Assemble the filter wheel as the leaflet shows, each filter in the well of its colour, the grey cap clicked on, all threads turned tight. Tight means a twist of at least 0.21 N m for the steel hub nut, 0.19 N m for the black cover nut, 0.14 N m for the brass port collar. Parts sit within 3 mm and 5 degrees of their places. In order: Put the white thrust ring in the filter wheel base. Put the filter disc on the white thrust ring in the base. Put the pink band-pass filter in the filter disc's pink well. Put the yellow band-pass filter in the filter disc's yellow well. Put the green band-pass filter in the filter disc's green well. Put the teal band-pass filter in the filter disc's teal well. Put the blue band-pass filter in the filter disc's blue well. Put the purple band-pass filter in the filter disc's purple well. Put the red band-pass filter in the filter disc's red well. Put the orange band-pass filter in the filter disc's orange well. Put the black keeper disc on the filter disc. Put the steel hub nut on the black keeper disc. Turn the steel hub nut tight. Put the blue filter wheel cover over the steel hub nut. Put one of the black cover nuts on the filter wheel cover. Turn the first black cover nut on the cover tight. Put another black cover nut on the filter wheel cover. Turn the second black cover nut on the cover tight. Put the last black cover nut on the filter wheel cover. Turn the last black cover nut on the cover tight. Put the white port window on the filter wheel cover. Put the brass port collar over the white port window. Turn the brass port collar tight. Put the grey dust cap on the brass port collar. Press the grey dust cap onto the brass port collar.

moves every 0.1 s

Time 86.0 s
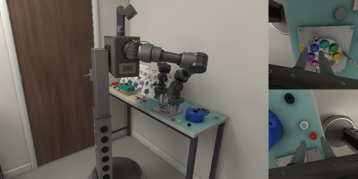C518 R577649555500600500415500447039e594544507 L557644603500600499593500537033e551548658

L476500557
L476500557
L477500557
L476500558e480495555
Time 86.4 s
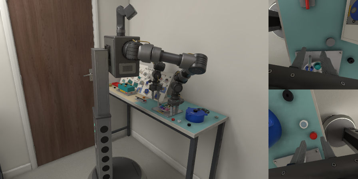C518 R577650555499600500415500447039e594545507 L548644625500600499593500537039e546548680

L476501558e477493554
L476501558
L477501558
L477500558
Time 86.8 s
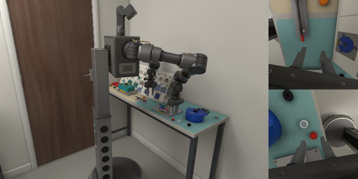C518 R577650555499600500415500447039e594545507 L539644648500600499593501537039e535546702

L477500558
L477502556
L478505553501500500500e455495543
L483510542e464499530
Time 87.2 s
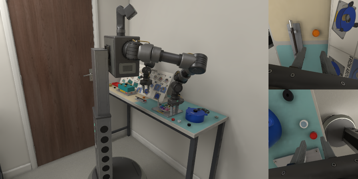C518 R577650555500600500415500447039e594545507 L530645669500600499593501537039e517545721

R500500500 L490515525
L496515510
L499509503
hold
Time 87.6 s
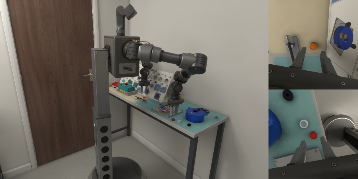C518 R577650555500600500415500447039e594545507 L527650676499600500593501537039e511547725

L500500500
hold
R499501500
R499507500499500499500
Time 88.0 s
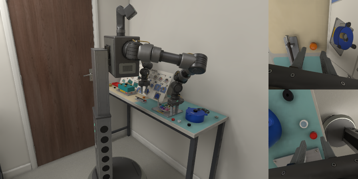C518 R577650555500600500415500447039e594545507 L527650676500600500593500537039e511547725

R499514500
R499520500
R499522500
R500520500
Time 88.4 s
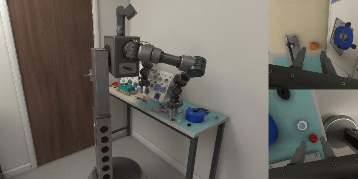C518 R577657555500600499415500447039e593551509 L527650676500600500593500537039e511547725

R500516500
R500509500e499505502
Re500501502
R500500500
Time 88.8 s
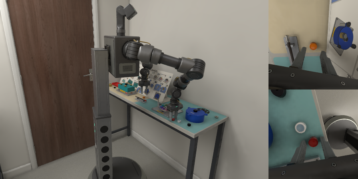C518 R577661555500600499415500447039e592553510 L527650676500600500593500537039e511547725

R499500500500501500478
hold
hold
hold
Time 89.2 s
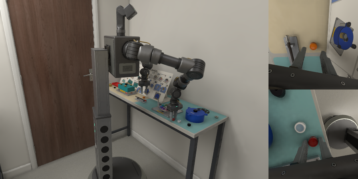C518 R577661555500600499414500448024e592554510 L527650676500600500593500537039e511547725

hold
hold
hold
R500500499500500500490
hold
hold
R500500500
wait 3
R500489501500499500500
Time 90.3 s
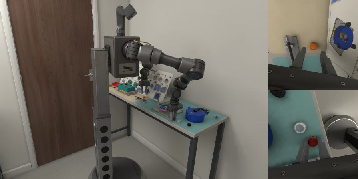C518 R577661555500600499415500448023e592554510 L527650676500600500593500537039e511547725

R500477502500497500500
R501461506500492500500
R501454511500487500500e508463510
R501457522500485500500
